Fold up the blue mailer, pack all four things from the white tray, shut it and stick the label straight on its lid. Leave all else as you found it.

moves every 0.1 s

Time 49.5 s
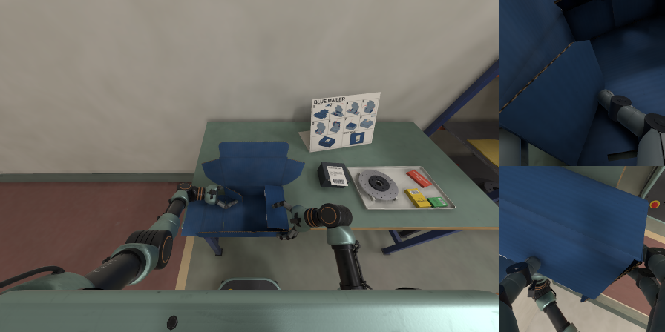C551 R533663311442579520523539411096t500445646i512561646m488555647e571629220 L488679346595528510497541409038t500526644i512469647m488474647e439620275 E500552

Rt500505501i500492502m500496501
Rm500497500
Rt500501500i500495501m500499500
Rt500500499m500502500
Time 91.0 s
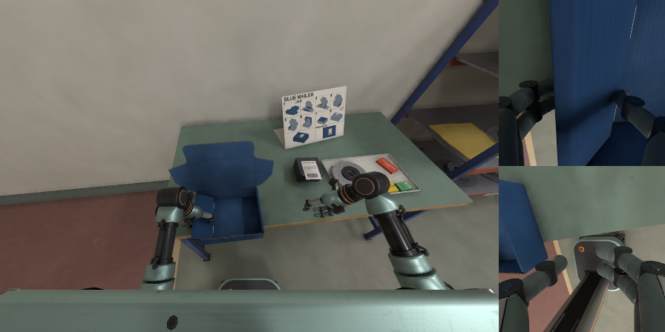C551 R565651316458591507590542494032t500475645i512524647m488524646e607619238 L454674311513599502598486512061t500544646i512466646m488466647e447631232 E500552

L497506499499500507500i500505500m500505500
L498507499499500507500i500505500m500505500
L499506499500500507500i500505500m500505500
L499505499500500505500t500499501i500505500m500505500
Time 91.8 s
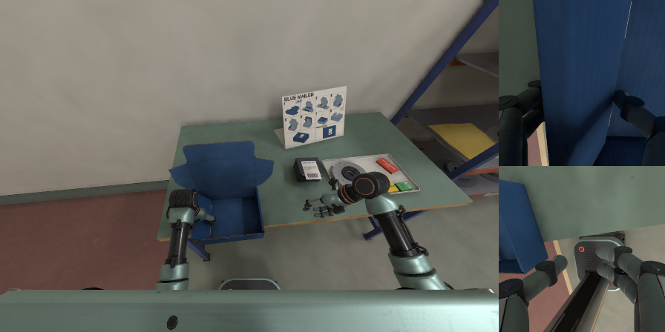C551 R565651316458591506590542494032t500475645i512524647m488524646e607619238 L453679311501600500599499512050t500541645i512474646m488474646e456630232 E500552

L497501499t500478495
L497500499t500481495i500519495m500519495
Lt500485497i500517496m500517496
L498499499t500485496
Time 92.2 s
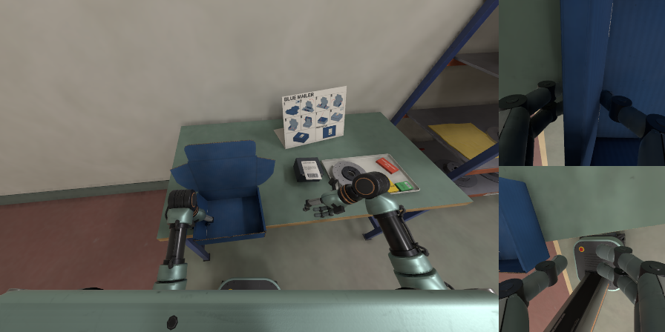C551 R565651316458591506590542494032t500475645i512524647m488524646e607619238 L452679310501600500599499512025t500527643i512485644m488485644e454630231 E500552

L497500499t500483495i500515495m500515495
L497500499t500481494i500515495m500515495
L496501499
L496501499
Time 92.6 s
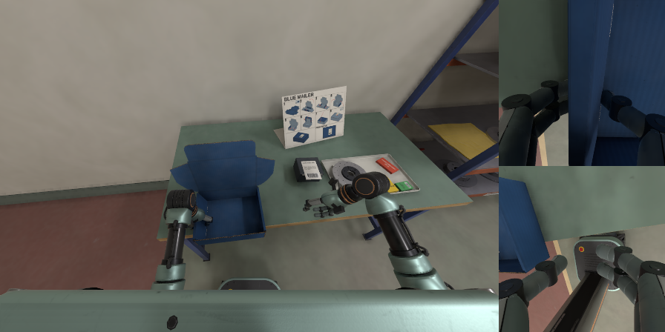C551 R565651316458591507590542494032t500475645i512524647m488524646e607619238 L451679310501600500599499512024t500528644i512487645m488487645e453630231 E500552

L496501499
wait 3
L499500499500500500500
hold
hold
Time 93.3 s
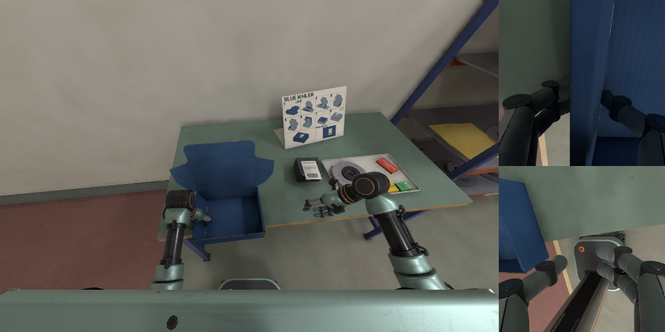C551 R565651316458591506590542494032t500475645i512524647m488524646e607619238 L451679310501600500599499512023t500528644i512487645m488487645e452630231 E500552

hold
L499499499
hold
hold
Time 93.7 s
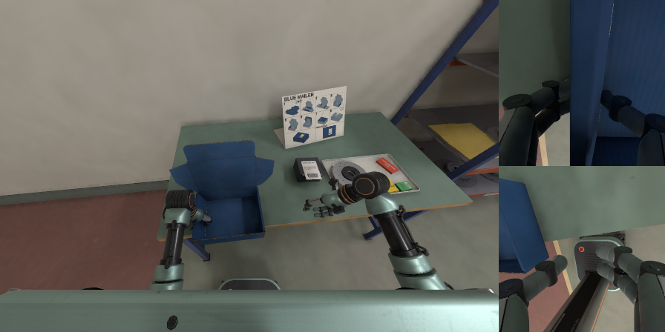C551 R565651316458591507590542494032t500475645i512524647m488524646e607619238 L451679310501600500599499512023t500527644i512487645m488488645e452630231 E500552

hold
Lt500485496i500510496m500510496
Lt500496499i500503499m500503499
Lt500502500i500499500m500499500
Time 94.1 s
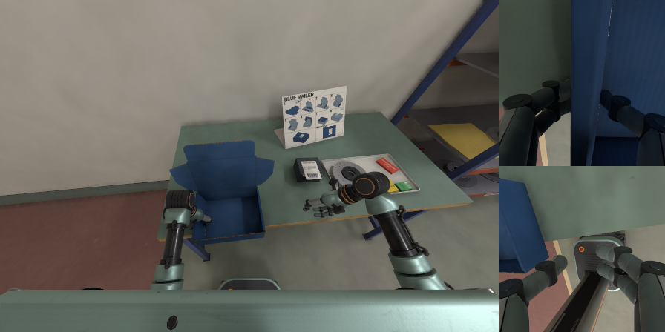C551 R565651316458591507590542494032t500475645i512524647m488524646e608619238 L450679310501600500599499512022t500527644i512487645m488488645e452630231 E500552

Lt500503500i500498500m500498500
Lt500503500i500497500m500497500
hold
Lt500501500
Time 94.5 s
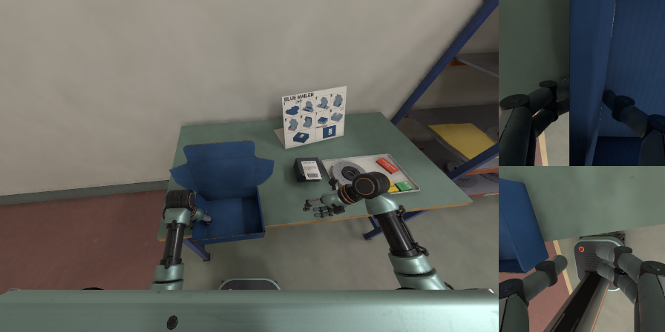C551 R565651316458591506590542494032t500475645i512524647m488524646e607619238 L451679310501600500599499512029t500531644i512485645m488485646e452630231 E500552

hold
L500500499
L502501499
L505502500
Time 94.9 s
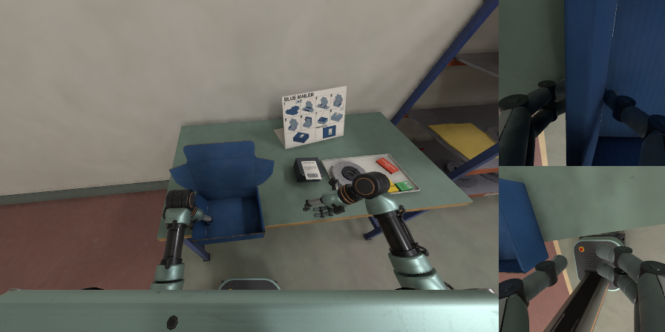C551 R565651316458591506590542494032t500475645i512524647m488524646e608619238 L451679310501600500599499512032t500532644i512483646m488483646e453630231 E500552

L506503500500500499500
L507502500
L505501499500500499500t500499500
L501500499
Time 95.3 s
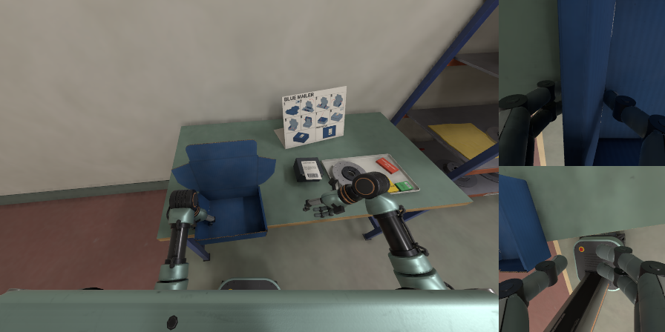C551 R565651316458591506590542494032t500475645i512524647m488524646e607619238 L454680311502600500599498512032t500532644i512483646m488483646e455630231 E500552

Li500502499
Lt500498499m500502499
Lt500497500i500501500m500501500
L499500499t500489498i500506498m500507498
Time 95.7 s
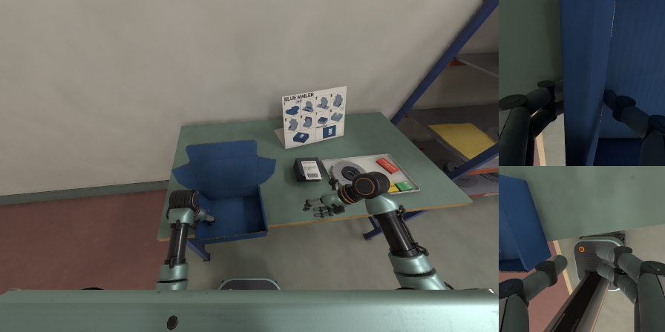C551 R565651316458591506590542494032t500475645i512524647m488524646e608619238 L454680311503600500599497512031t500531644i512483645m488483646e455630231 E500552

L498500499t500481496i500512496m500513496
L497500499t500480494i500515495m500515494
L496499499t500480494i500516495m500516494
L496499499
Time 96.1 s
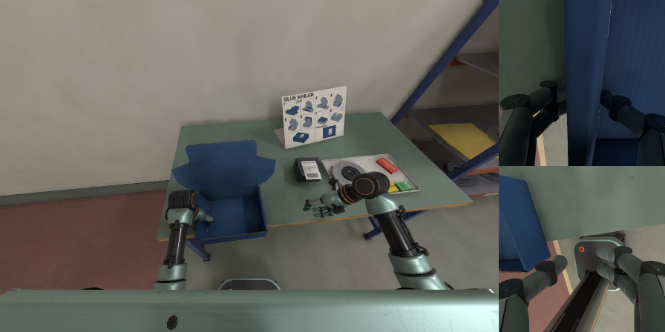C551 R565651316458591507590542494032t500475645i512524647m488524646e607619238 L453680311502600500599497512023t500526644i512486645m488487645e454630231 E500552

L497500499t500481494i500515495
L497500499t500481493m500515494
L496500499
L495500499
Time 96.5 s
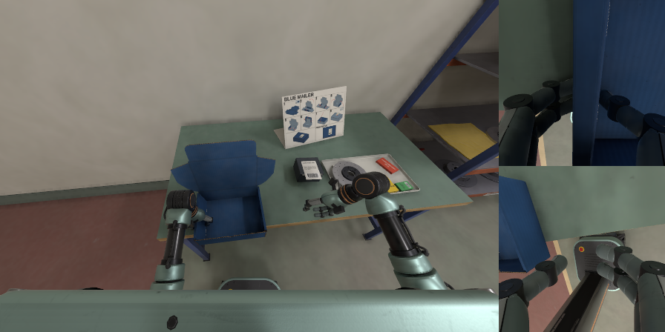C551 R565651316458591507590542494032t500475645i512524647m488524646e607619238 L451680311503600500599497512020t500525644i512488645m488489645e452630231 E500552

L495500498
hold
L498499499t500481494i500513495
hold
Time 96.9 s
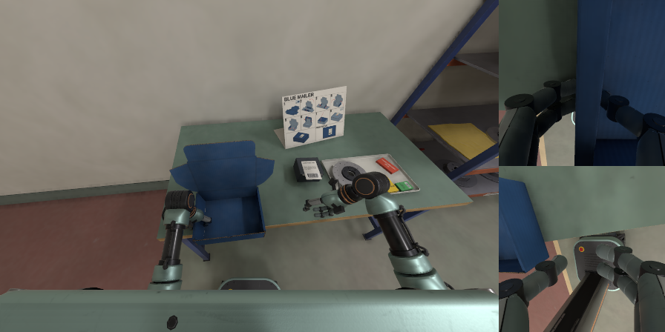C551 R565651316458591506590542494032t500475645i512524647m488524646e608619238 L450680310502600500599498512018t500524644i512489645m488490645e451631231 E500552

hold
Lt500482494i500514495m500515495
hold
Li500515494m500515494
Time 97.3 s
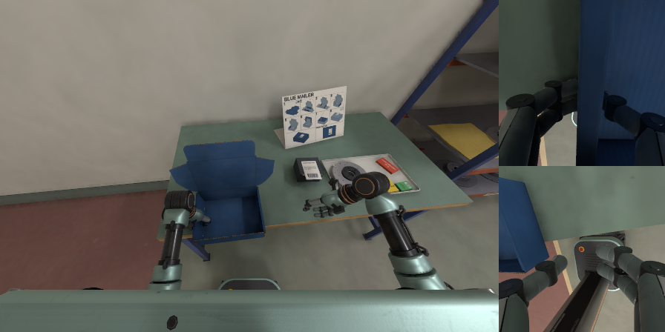C551 R565651316458591506590542494032t500475645i512524647m488524646e608619238 L450680310502600500599498512014t500522644i512491645m488491645e451631231 E500552

Lt500482493i500515494m500515494
hold
hold
L500499498t500482493
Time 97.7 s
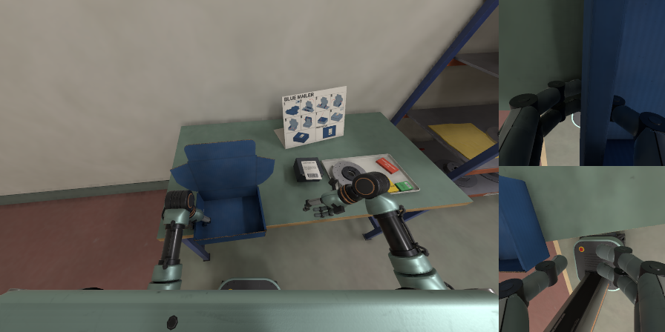C551 R565651316458591506590542494032t500475645i512524647m488524646e608619238 L450680310502600500599498512009t500520644i512494644m488494645e451630231 E500552

L501498497
hold
Lt500484494i500512495m500512495
hold
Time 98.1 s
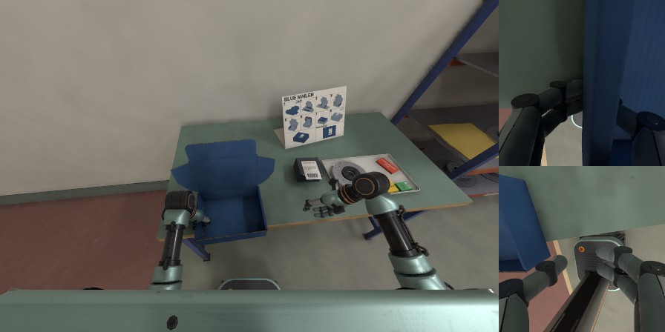C551 R565651316458591506590542494032t500475645i512524647m488524646e607619238 L451680310502600500599498512004t500517643i512495644m488496644e451630230 E500552

hold
L492499507t500483493i500513494m500513494
L485498515
L478499523
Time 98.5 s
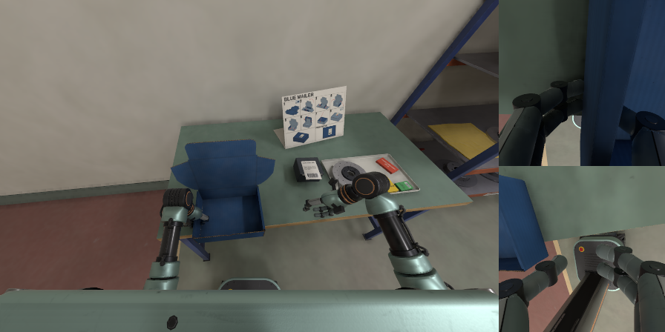C551 R565651316458591507590542494032t500475645i512524647m488524646e607619238 L447680313502600500599498512004t500517644i512496644m488496645e447631234 E500552

L474499527500499500500
L472499529
L473499529
L474499527
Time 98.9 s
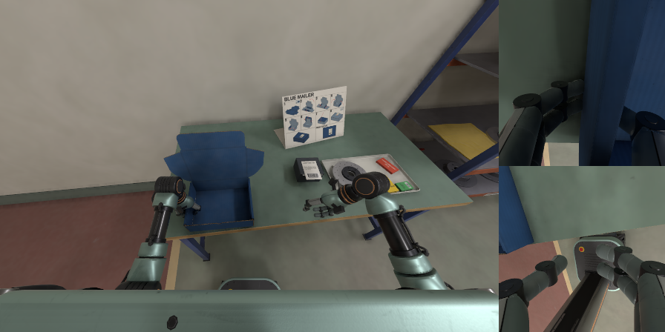C551 R565651316458591506590542494032t500475645i512524647m488524646e608619237 L436680325502600500599498512004t500517644i512496644m488496645e436629246 E500552

L474498527501499500500
L477499524
L482501519
L490504511
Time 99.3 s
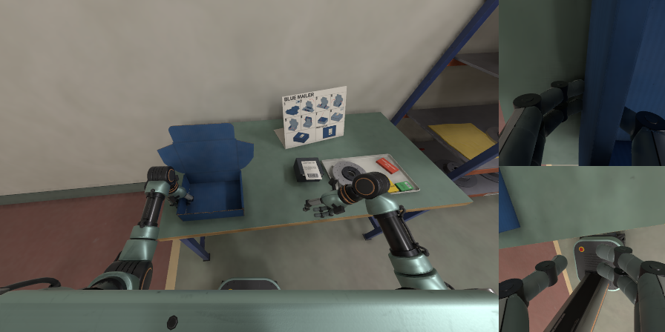C551 R565651316458591507590542494032t500475645i512524647m488524646e608619237 L426680336503600500599497513004t500517644i512496644m488496645e429626256 E500552

L497505502
L499506498
hold
hold
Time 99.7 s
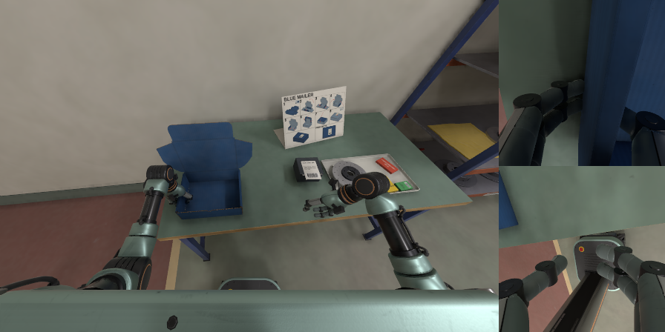C551 R565651316458591507590542494032t500475645i512524647m488524646e607619238 L425681337503600501599497513004t500517644i512496644m488496645e427625258 E500552

L499502499t500487494i500509496m500511495
L500499499500500500500t500495499i500503499m500504499
L500498499t500501500i500499500m500499500
L500497498t500502500i500498500m500498500
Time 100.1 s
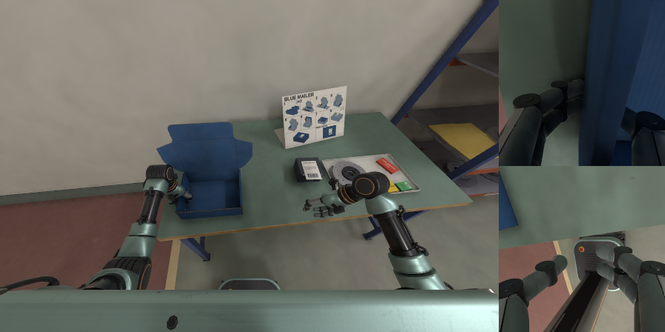C551 R565651316458591506590542494032t500475645i512524647m488524646e608619237 L426680337503600501599497513006t500518644i512496645m488495645e428625257 E500552

L500497498t500503500i500497500m500497500
L500496498t500503500i500496500m500496500
Lt500509500i500485501m500485500
Lt500507501i500485502m500485501
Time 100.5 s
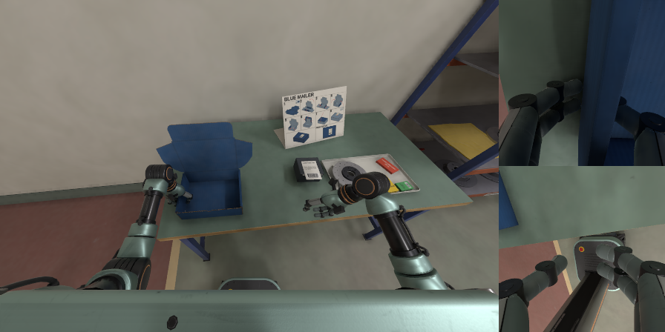C551 R565651316458591507590542494032t500475645i512524647m488524646e608619237 L426679337503600501599497513016t500523644i512490645m488490645e428625257 E500552

Lt500503501
Lt500498501i500494501
Lt500497500i500497500
L501492501501501494500
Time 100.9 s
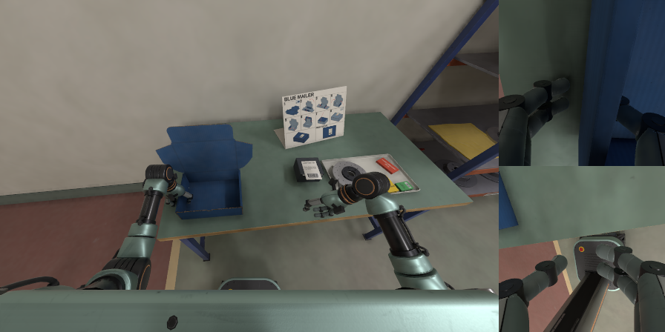C551 R565651316458591506590542494032t500475645i512524647m488524646e608619237 L426679337503600501599497513030t500525645i512478647m488478646e428625257 E500552

L502479503502502482500t500499500
L501469504503502476500
L499464503505502476500
L499461501507502478500
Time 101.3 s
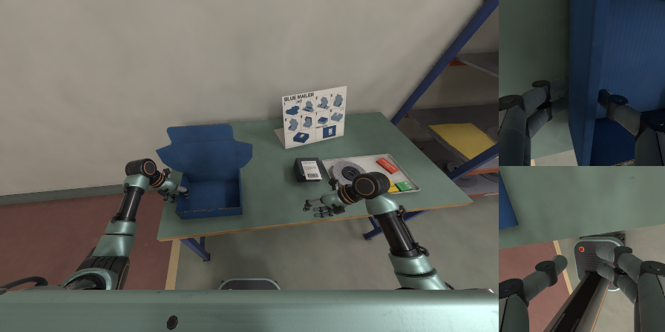C551 R565651316458591506590542494032t500475645i512524647m488524646e608619237 L427668338531595505594468509030t500524645i512477646m488478646e414620256 E500552

L500460499509502482500
L504468498508501487500
L510482499
L511495499
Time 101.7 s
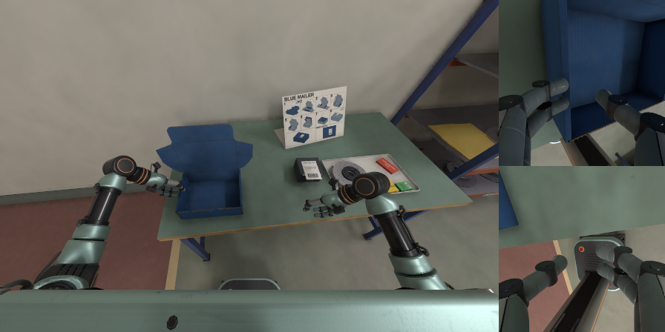C551 R565651316458591507591542494032t500475645i512524647m488524646e608619238 L429655339548586514587451504030t500524645i512477646m488478646e403615252 E500552

L507504500
L503508499
L500509499
L499508499m500498501
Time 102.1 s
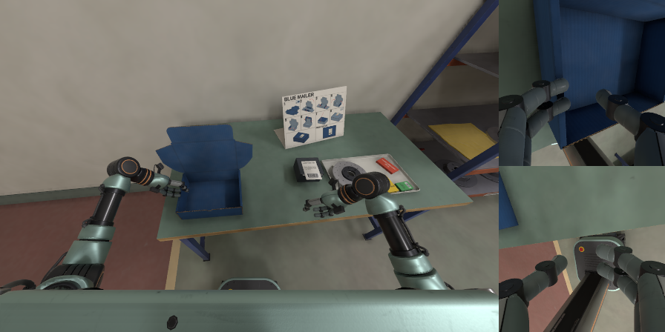C551 R565651316458591507590542494032t500475645i512524647m488524646e608619238 L431657339549586514587451503028t500524645i512478646m488481645e405617252 E500552

Lm500495502
L501505499i500497501m500493503
L501505499500500499500i500496502m500492504
Li500495502m500490504
